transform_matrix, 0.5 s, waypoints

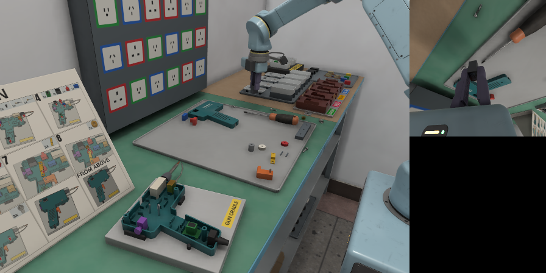R 585 -256 100, 0 -1 -100, -86 51 -1, 14. Base. Camera 200 674 414, 48 -75 -46, -84 -55 1
matrix: -0.514 -0.858 0.002 0.585 -0.858 0.514 -0.008 -0.256 0.006 -0.005 -1.000 0.100; gripper: 0.014
base: 0.000 0.000 0.000

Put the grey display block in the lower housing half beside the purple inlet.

matrix: -0.898 -0.441 -0.001 0.574 -0.441 0.898 -0.009 -0.108 0.004 -0.008 -1.000 0.102; gripper: 0.009
